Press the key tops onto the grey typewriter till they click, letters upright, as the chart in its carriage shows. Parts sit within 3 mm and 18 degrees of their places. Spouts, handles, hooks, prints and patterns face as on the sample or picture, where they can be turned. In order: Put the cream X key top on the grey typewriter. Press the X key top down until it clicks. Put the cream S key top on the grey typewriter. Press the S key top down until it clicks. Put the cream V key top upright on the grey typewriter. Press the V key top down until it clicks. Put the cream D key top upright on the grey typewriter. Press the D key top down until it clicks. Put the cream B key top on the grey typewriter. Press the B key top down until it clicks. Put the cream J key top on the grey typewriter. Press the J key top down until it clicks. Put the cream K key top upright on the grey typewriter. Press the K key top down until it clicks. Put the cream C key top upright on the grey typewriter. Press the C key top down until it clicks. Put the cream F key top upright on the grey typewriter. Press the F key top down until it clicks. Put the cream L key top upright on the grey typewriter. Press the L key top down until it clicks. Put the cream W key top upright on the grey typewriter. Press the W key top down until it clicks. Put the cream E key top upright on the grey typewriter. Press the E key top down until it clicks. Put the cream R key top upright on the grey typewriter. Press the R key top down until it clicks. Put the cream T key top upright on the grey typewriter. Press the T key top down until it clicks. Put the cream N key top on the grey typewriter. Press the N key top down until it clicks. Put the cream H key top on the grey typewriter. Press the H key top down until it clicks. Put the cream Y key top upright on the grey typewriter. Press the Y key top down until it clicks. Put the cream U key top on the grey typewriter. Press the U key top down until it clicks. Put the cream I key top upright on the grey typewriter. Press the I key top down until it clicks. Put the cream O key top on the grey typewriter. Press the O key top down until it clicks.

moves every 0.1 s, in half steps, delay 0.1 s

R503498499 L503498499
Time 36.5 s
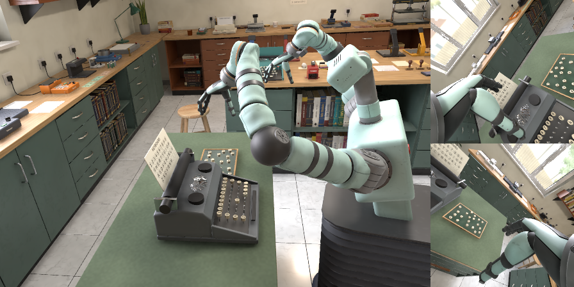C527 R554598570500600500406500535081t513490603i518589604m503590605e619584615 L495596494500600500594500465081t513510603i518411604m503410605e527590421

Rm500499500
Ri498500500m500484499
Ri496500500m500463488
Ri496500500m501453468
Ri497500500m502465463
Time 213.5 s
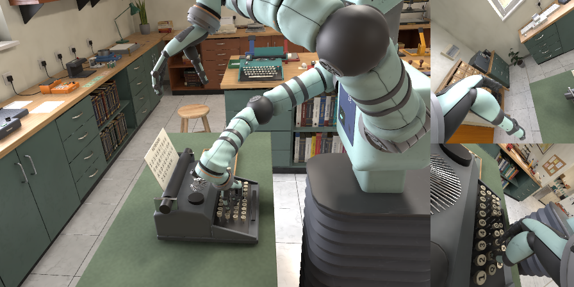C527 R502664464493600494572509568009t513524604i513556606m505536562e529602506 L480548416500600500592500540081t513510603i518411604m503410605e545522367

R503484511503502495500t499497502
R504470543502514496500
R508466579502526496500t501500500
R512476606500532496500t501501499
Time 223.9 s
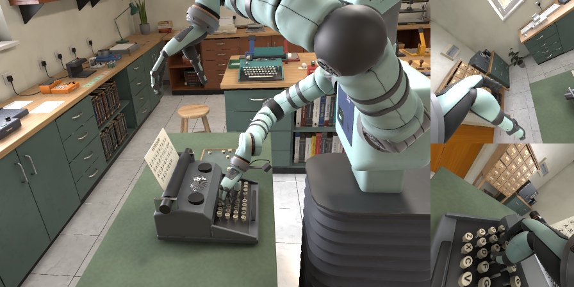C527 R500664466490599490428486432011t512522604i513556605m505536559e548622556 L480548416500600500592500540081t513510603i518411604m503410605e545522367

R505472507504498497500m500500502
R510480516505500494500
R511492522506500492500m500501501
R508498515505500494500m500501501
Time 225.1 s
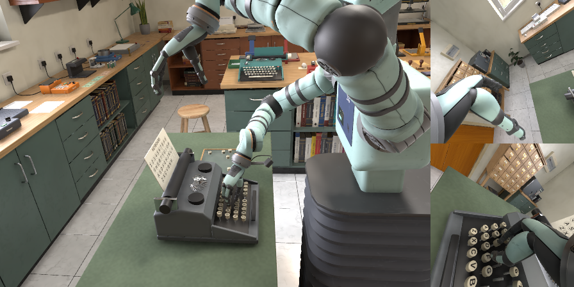C527 R503663469495600495428493431011t512523604i513556605m505536562e547620558 L480548416500600500592500540081t513510603i518411604m503410605e545522367

R502518501
R503520504i500501501
hold
hold
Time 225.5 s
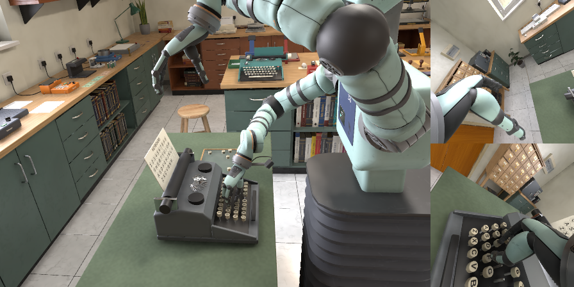C527 R503664469494600494428491431010t512523604i513555604m505536562e547620557 L480548416500600500592500540081t513510603i518411604m503410605e545522367

Ri500502502
hold
hold
R503516504
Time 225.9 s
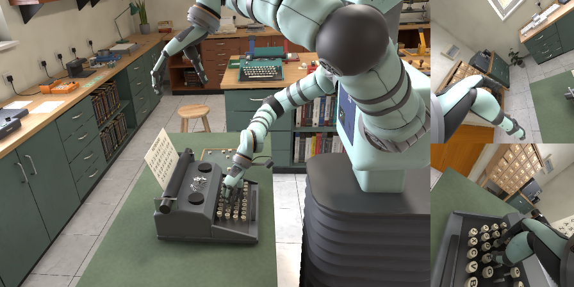C527 R503664469493600493428491431010t512523604i513554605m505536562e548620558 L480548416500600500592500540081t513510603i518411604m503410605e545522367

R503502504i500503502
R502484510
R504470540504500497500
R507464576504498497500i500500499
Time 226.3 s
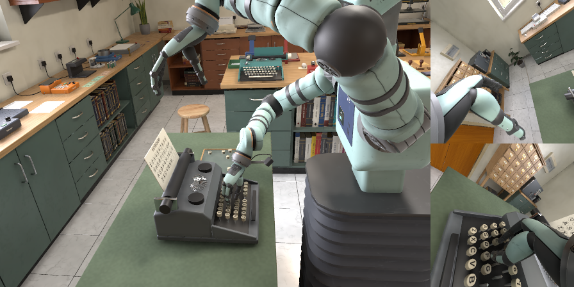C527 R503661473495600495428493431012t512523604i513558607m505536562e548618561 L479548416500600500592500540081t513510603i518411604m503410605e545522367

R510476602504496497500i500499498
R512488615i500499499
R512494619501496498500
R509498620502496496500
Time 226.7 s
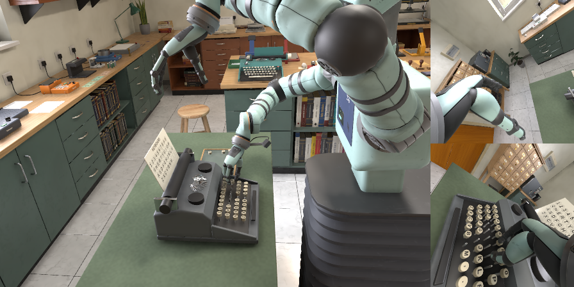C527 R505658497496600497430495429011t512523604i513556606m505537562e558607579 L480548416500600500592500540081t513510603i518411604m503410605e545522367

R506498618504496497500
R505502616504496497500
R500520608504496497500
R493540596504496497500
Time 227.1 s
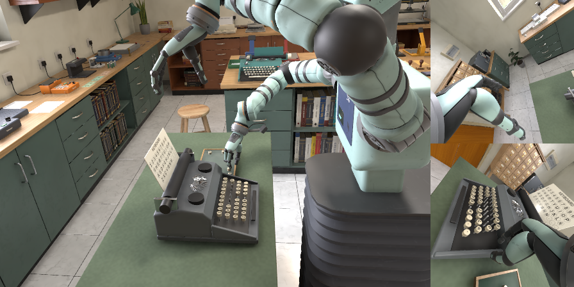C527 R505660523498600498432497427011t512523604i513556606m505537562e570594591 L480548416500600500592500540081t513510603i518411604m503410605e545522367

R488554575504496497500
R485556551
R490546528503498499500
R495532513
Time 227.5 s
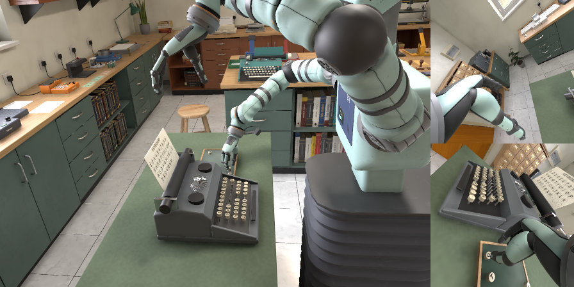C527 R502672536500600499434500425011t512523604i513556606m505537562e572597590 L480548416500600500592500540081t513510603i518411604m503410605e545522367

R500514504
R503502499
R503498499
hold
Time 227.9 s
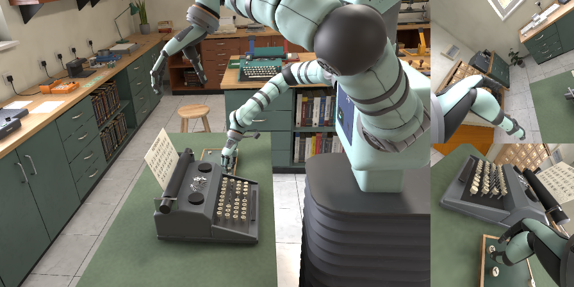C527 R502674536500600500434500425011t512523604i513556606m505537562e572598590 L480548416500600500592500540081t513510603i518411604m503410605e545522367

hold
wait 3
R502496496
hold
R501498498
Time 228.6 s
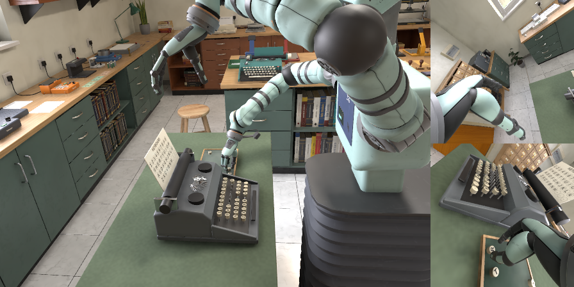C527 R502674536500600500434500425011t512523604i513556606m505537562e571599590 L480548416500600500592500540081t513510603i518411604m503410605e545522367

hold
hold
R503506499
R501516498
R501516498
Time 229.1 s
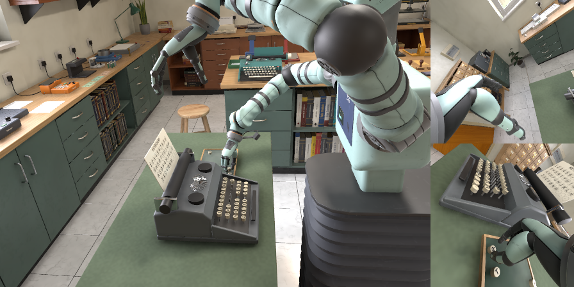C527 R502676536500600500434500425011t512523604i513556606m505537562e571600589 L480548416500600500592500540081t513510603i518411604m503410605e545522367

R502512496
R500506496
R498500495
R498500495
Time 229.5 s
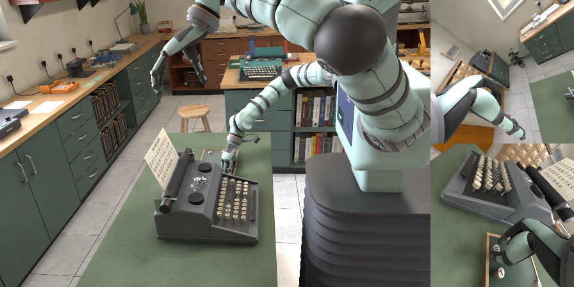C527 R501678535500600500434500425011t512523604i513556606m505537562e571601589 L480548416500600500592500540081t513510603i518411604m503410605e545522367

R501502498
R503502499
hold
hold
